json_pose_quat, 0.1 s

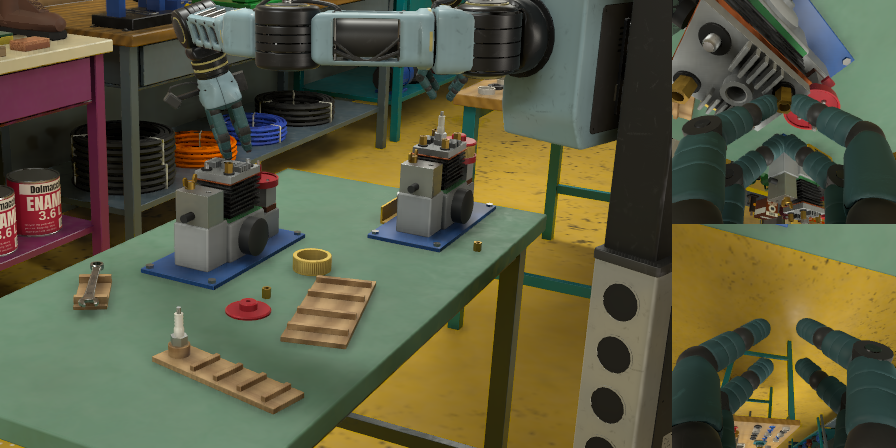R 548 -247 220, 16 -25 -96, 84 54 0, 19, tips 19 -18 131, 19 17 131, -19 17 131, -19 -17 131. L 549 292 182, -14 -26 -96, 88 -47 0, 6, tips 20 11 129, 19 -11 130, -19 -4 130, -19 5 130. Base. Camera -837 1414 648, 67 -67 -32, -69 -72 3
{"right": {"position": [0.548, -0.247, 0.220], "rotation": [0.131, 0.475, 0.867, -0.073], "gripper": 0.019, "thumb": [0.019, -0.018, 0.131], "index": [0.019, 0.017, 0.131], "middle": [-0.019, 0.017, 0.131], "ring": [-0.019, -0.017, 0.131]}, "left": {"position": [0.549, 0.292, 0.182], "rotation": [0.077, 0.847, 0.510, -0.127], "gripper": 0.006, "thumb": [0.020, 0.011, 0.129], "index": [0.019, -0.011, 0.130], "middle": [-0.019, -0.004, 0.130], "ring": [-0.019, 0.005, 0.130]}, "base": [0.000, 0.000, 0.000]}

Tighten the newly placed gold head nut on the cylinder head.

{"right": {"gripper": 0.018}, "left": {"position": [0.548, 0.292, 0.182], "rotation": [0.076, 0.850, 0.506, -0.128], "gripper": 0.000, "thumb": [0.020, 0.012, 0.129], "index": [0.019, -0.012, 0.130], "middle": [-0.019, -0.005, 0.131], "ring": [-0.019, 0.006, 0.130]}}
